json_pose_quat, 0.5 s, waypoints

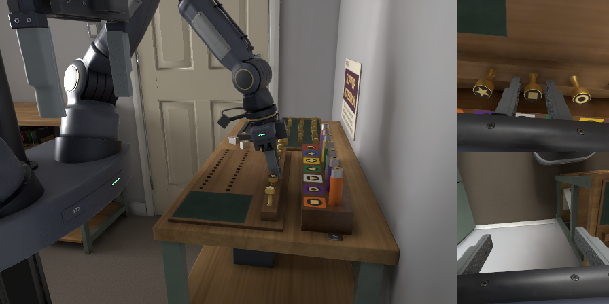R 377 -252 1091, 0 0 -100, 0 100 0, 110. L 539 147 854, 24 1 -97, 0 100 1, 32. Base. Camera 589 -552 1136, -21 92 -32, 98 21 -3
{"right": {"position": [0.377, -0.252, 1.091], "rotation": [0.001, -0.001, -1.000, 0.000], "gripper": 0.110}, "left": {"position": [0.539, 0.147, 0.854], "rotation": [0.121, -0.002, 0.993, 0.003], "gripper": 0.032}, "base": [0.000, 0.000, 0.000]}

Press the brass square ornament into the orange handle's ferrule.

{"right": {"rotation": [0.001, -0.001, -1.000, 0.001]}, "left": {"position": [0.540, 0.145, 0.867], "gripper": 0.010}}
